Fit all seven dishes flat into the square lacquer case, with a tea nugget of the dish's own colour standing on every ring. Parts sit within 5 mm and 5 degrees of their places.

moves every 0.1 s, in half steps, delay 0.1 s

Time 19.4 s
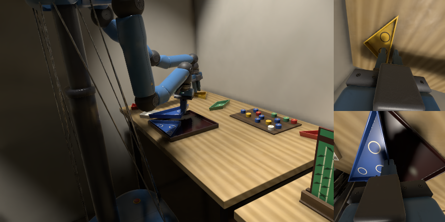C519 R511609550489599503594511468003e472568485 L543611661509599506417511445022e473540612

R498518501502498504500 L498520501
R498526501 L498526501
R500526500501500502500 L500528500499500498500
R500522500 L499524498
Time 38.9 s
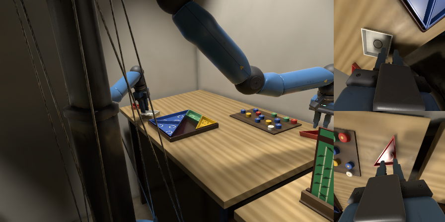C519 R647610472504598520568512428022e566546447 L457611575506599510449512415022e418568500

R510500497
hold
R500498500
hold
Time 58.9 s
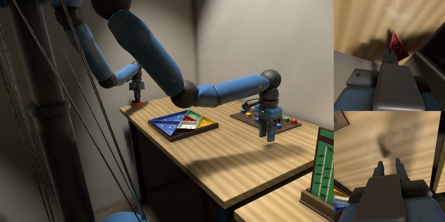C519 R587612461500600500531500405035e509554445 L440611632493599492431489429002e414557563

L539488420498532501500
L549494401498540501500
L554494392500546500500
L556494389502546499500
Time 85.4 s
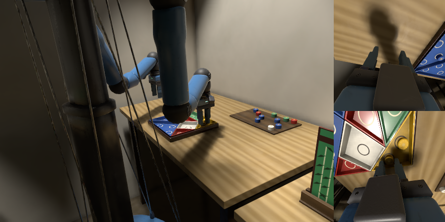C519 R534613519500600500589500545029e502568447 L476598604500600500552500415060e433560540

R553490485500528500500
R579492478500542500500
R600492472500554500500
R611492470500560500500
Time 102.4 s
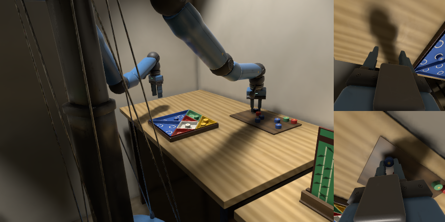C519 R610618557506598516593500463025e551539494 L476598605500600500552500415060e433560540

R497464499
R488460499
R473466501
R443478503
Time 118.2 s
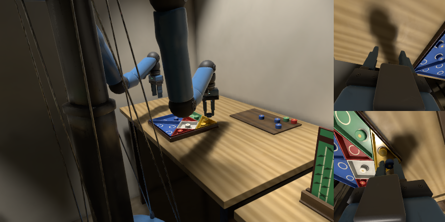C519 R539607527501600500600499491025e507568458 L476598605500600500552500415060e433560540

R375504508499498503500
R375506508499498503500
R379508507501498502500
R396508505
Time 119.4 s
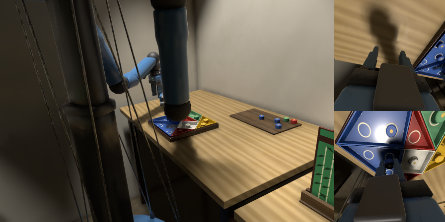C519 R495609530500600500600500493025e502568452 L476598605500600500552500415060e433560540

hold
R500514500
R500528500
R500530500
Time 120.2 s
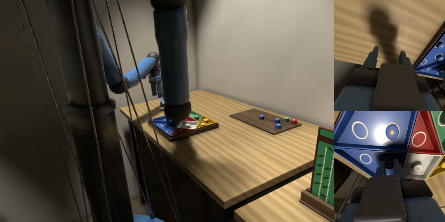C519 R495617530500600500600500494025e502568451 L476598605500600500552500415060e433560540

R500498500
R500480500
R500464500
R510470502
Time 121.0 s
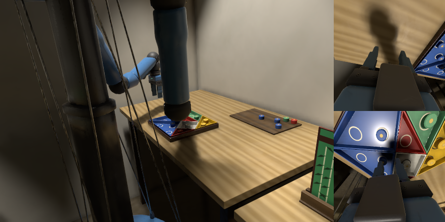C519 R504610531500600500600500494035e502568452 L475598604500600500552500415060e433560540

R613496503
R617494503499502498500
R618494505
R620496504
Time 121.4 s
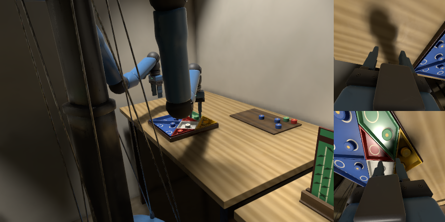C519 R529609531499600500600501492035e505568456 L476598604500600500552500415060e433560540

R620498504499502498500
R620500504
R618500505
R618502505501502497500
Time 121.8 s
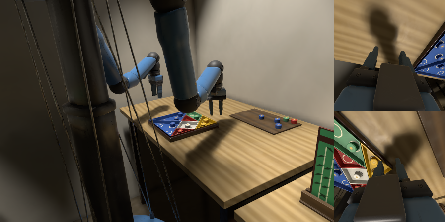C519 R555609532499600500600501492035e512566465 L476598605500600500552500415060e433560540

R618502505
R618504505499502498500
R621504506
R621506506500502500500
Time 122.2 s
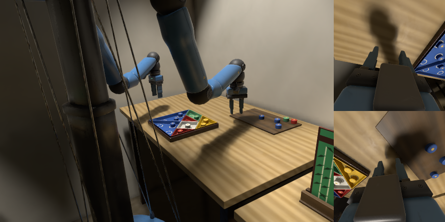C519 R581610533500600500600500490035e525562474 L476598604500600500552500415060e433560540

R616506504
R599506504
R577504504501502497500
R549502503
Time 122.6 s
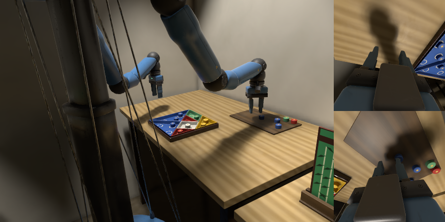C519 R604611534499600500599501489035e542552482 L476598605500600500552500415060e433560540

R526500502
R512498501
hold
hold
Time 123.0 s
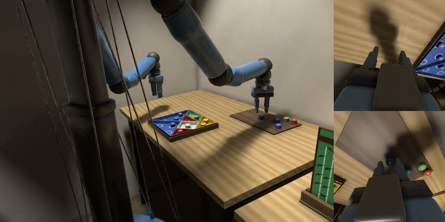C519 R609611534500600500599500488035e547548484 L476598604500600500552500415060e433560540

hold
R498512501
R498522501
R500524500
R500522500
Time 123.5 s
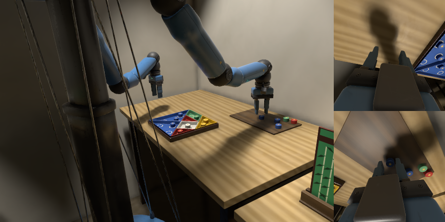C519 R609614535500600500599500488035e547548485 L476598604500600500552500415060e433560540

R500516500
R500508500500500500488
hold
R500500500
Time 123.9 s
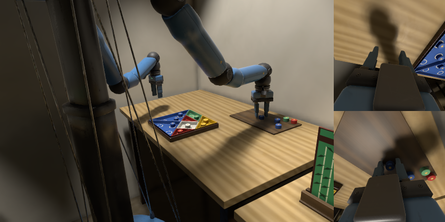C519 R609618535500600500599500488035e548547485 L476598605500600500552500415060e433560540

hold
hold
hold
R500496500
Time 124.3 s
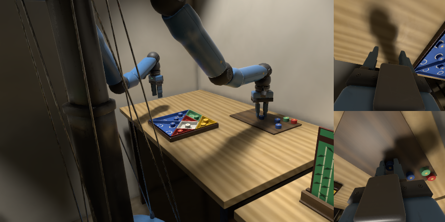C519 R609618535500600500599500488025e548547485 L476598605500600500552500415060e433560540

R500480500
R497464499
R486460496
R472466494
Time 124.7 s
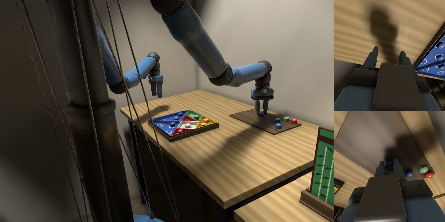C519 R609614535500600500599500488025e547548485 L476598605500600500552500415060e433560540

R442478490500502500500
R416488486500504500500
R393494482500506500500
R380494480500506500500
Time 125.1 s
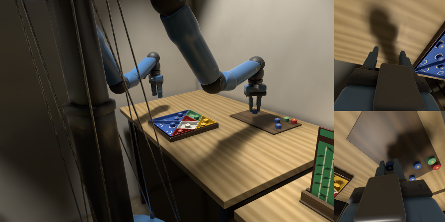C519 R598608533500600500599500487025e538555480 L476598605500600500552500415060e433560540

R375496478498506501500
R376496480499508503500
R376498480501508502500
R376498480500506500500
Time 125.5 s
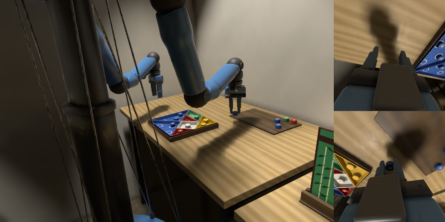C519 R571607528501600500598500482025e520564469 L475598604500600500552500415060e433560540

R375500478498506501500
R375502478499506503500
R376502480501506502500
R376504480501506502500
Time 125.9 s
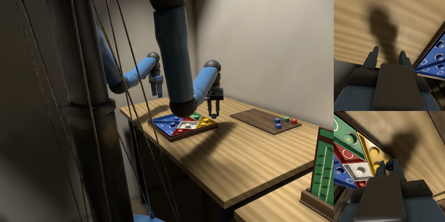C519 R544607524501600500597499477025e507568456 L476598605500600500552500415060e433560540

R378506479499506503500
R376506480499506503500
R376508480501506502500
R380508480501506502500
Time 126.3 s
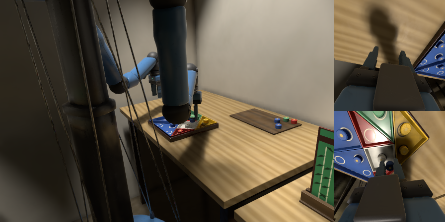C519 R517608519501600500596499473025e501568443 L476598604500600500552500415060e433560540

R396508483499506503500
R416506488499506503500
R446504492
R470504495
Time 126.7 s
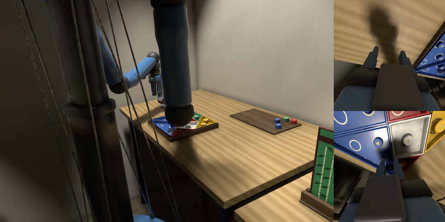C519 R495609515501600500595499469025e504568438 L476598604500600500552500415060e433560540

R486504499
hold
hold
hold
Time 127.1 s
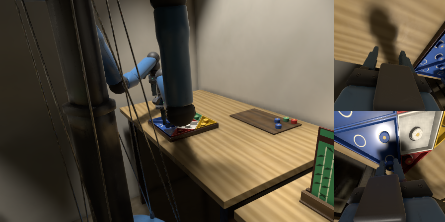C519 R491609515500600500595500468025e504568438 L476598604500600500552500415060e433560540

R501512502
R499526503
R498530501
R500526500
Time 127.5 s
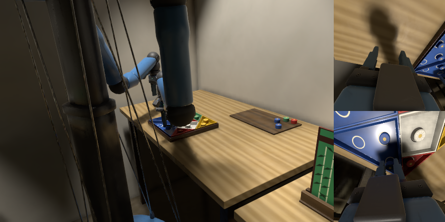C519 R491613515500600500595500468025e504568438 L476598605500600500552500415060e433560540

R500518500
R500512500500500500504
hold
R500498500
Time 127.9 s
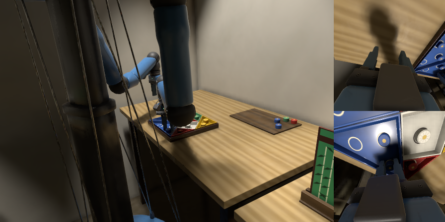C519 R491617515500600500595500468025e504568437 L476598604500600500552500415060e433560540

R500480500
R502464499
R511470499500502500500
R528484497500504500506
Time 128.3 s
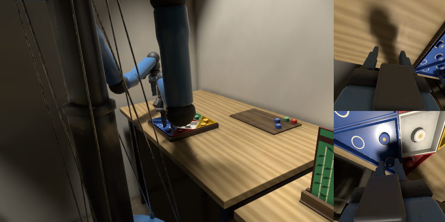C519 R492612515500600500595500468029e504568438 L476598605500600500552500415060e433560540

R562490492500508500500
R592492490500512500500
R614494489500516500500
R625494488501516497500
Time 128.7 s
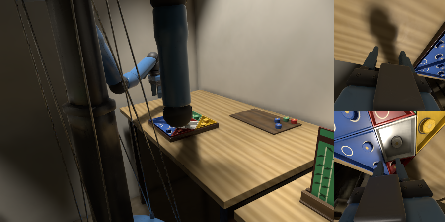C519 R507610513499600500592501461035e502567436 L476598604500600500552500415060e433560540

R630494485501516497500
R632496484499518498500
R631496487499518498500
R631498487499516498500
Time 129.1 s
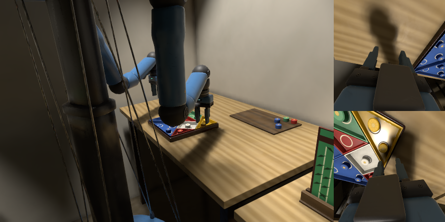C519 R535609510499600500586501450035e499568440 L475598604500600500552500415060e433560540

R633500486499518498500
R633500486498518496500
R633500486498516496500
R633502486501516497500
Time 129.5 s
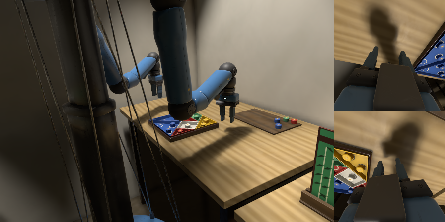C519 R564609507499600500579501439035e506568452 L476598605500600500552500415060e433560540

R633504486501518497500
R633504486499518498500
R633506486499518498500
R628506486499516498500
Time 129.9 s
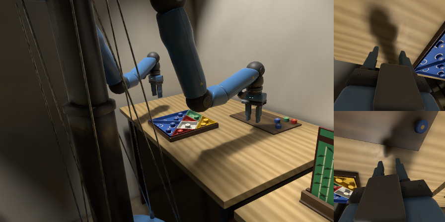C519 R592610504499600500571501429035e523565462 L476598604500600500552500415060e433560540

R612504488499514498500
R588502492501512497500
R556502495501508497500
R530500497499504498500
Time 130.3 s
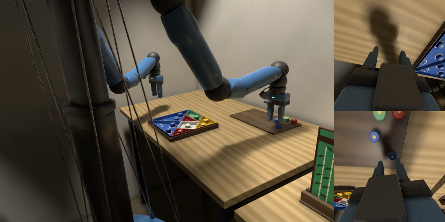C519 R614611502499600500563501422035e541558467 L476598605500600500552500415060e433560540

R513500500
hold
hold
hold
R500510500
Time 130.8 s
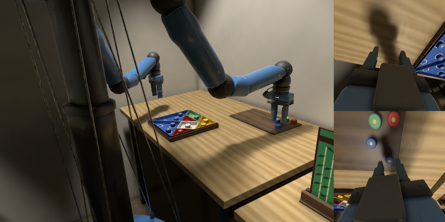C519 R617612501500600500562500422035e544556468 L476598605500600500552500415060e433560540

R500522500
R498524501
R500522500
R500516500
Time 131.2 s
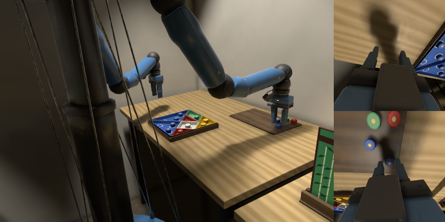C519 R617615502500600500562500422035e544556468 L476598604500600500552500415060e433560540

R500508500502500499488
hold
hold
hold
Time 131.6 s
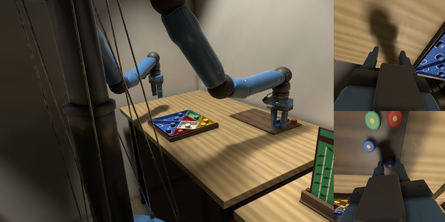C519 R617618502500600500562500422030e544556468 L476598605500600500552500415060e433560540

R500496500
R500480500
R498464501
R489460501
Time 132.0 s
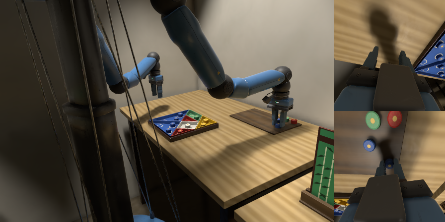C519 R617616502500600500562500422025e544556468 L476598605500600500552500415060e433560540

R473466505
R446478513
R418490521
R396494526
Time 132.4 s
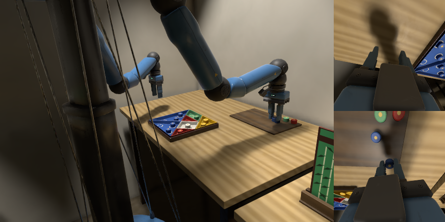C519 R611609503500600501562500422025e539558467 L476598604500600500552500415060e433560540

R386494529498498501500
R384494530
R384496530
R383498528501498502500
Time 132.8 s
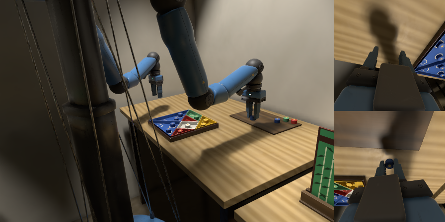C519 R587607509501600500563499422025e523565463 L475598605500600500552500415060e433560540

R383498528
R384498530
R384498530
R383500531501498502500
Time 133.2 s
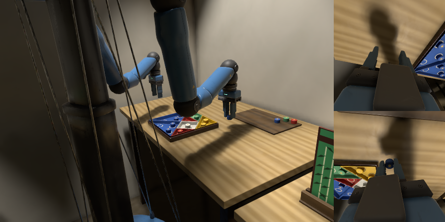C519 R561607516501600500564500423025e510568457 L476598604500600500552500415060e433560540

R383500531
R383502531
R384502530
R384504530501498502500
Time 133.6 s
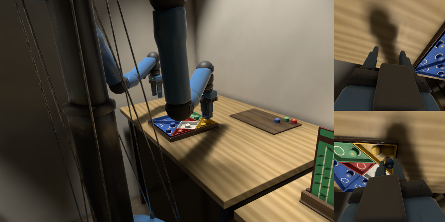C519 R536607522501600500564500423025e504568451 L476598604500600500552500415060e433560540

R384504532
R384506532
R383506531
R383506531501498502500
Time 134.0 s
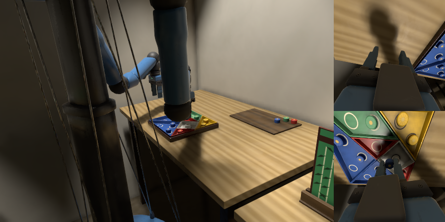C519 R510608528501600500565500424025e503568451 L476598604500600500552500415060e433560540

R385506531
R401504528
R421504522
R449504516
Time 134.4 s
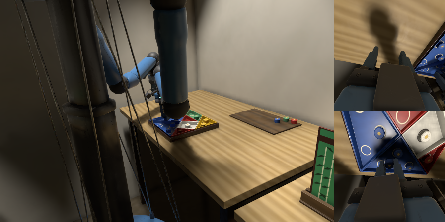C519 R487609534501600500566500425025e501568457 L476598605500600500552500415060e433560540

R471502509
R488500504
hold
hold
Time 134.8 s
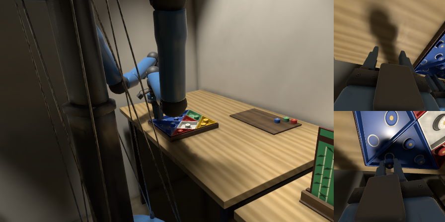C519 R479609536500600500566500425025e499568461 L476598605500600500552500415060e433560540

hold
R498514501
R499528503
R500530500
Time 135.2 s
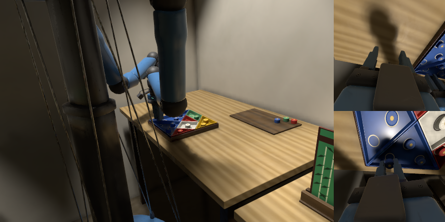C519 R479610537500600500566500425025e499568461 L476598604500600500552500415060e433560540

R502526499
R500518500
R500510500500498500504
hold
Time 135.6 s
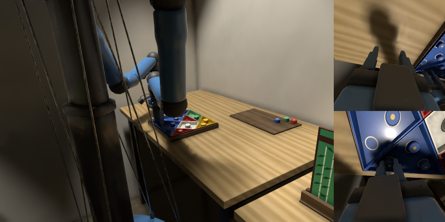C519 R479616537500600500566500425025e499568460 L476598604500600500552500415060e433560540

R500498500
R500480500
R502466499
R512470498500498500500
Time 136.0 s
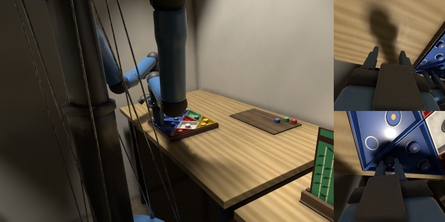C519 R479615537500600500566500425029e499568460 L476598605500600500552500415060e433560540

R528484497500496500506
R560492493502490499500
R594494489501482497500
R615494486503478496500
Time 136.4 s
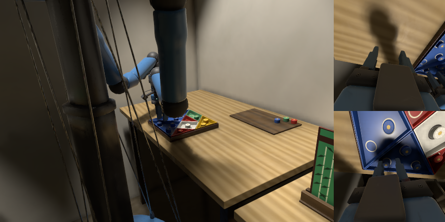C519 R486611536500600501569501428035e501568458 L475598605500600500552500415060e433560540

R626494485503478496500
R631494487503476496500
R633496486504476495500
R633496486504476495500
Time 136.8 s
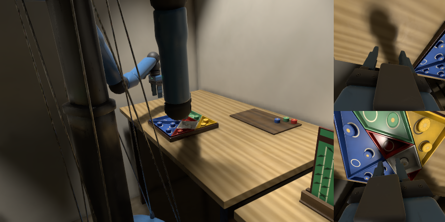C519 R513609533501600503581501441035e503568454 L476598604500600500552500415060e433560540

R633496486504476495500
R633496486504476495500
R633498486503476496500
R633498486503476496500
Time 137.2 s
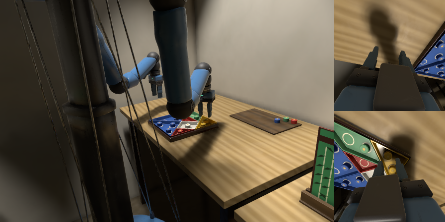C519 R541609530502600507590501457035e506568456 L476598604500600500552500415060e433560540

R633500486504476495500
R631500487504476495500
R631500487503476496500
R634502488504476498500
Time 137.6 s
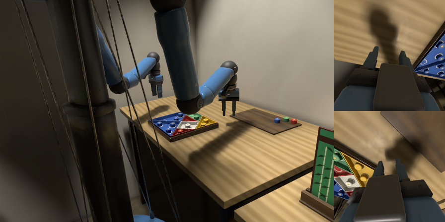C519 R570609527502599510597501474035e516566463 L476598605500600500552500415060e433560540

R634502488504476498500
R633502486505476497500
R631504487505476497500
R633504486504476498500
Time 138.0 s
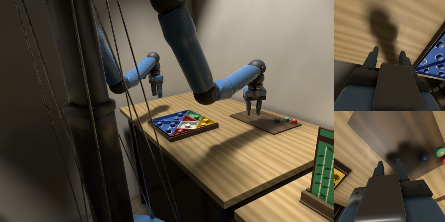C519 R599610524500599514600501492035e533560470 L476598605500600500552500415060e433560540

R628502486504476498500
R610502489504480498500
R588502492504484498500
R556500495502490499500
